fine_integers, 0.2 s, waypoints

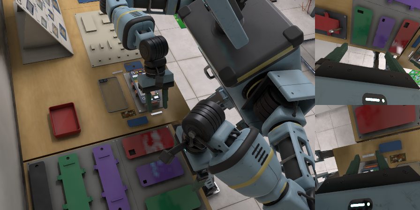R 354 43 40, 1 42 -91, 100 1 1, 46. L 391 327 152, 0 0 -100, 0 -100 0, 110. Base. Camera 654 612 867, -29 -55 -79, -93 35 9
35377,4318,4021,-19775,-19996,-4437,4573,39148,32678,15206,31407,5,-9,11000,0,0,0

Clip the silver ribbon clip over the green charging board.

35391,4518,2821,-19852,-19863,-4367,4573,39147,32678,15205,31407,5,-10,11000,10,1,0
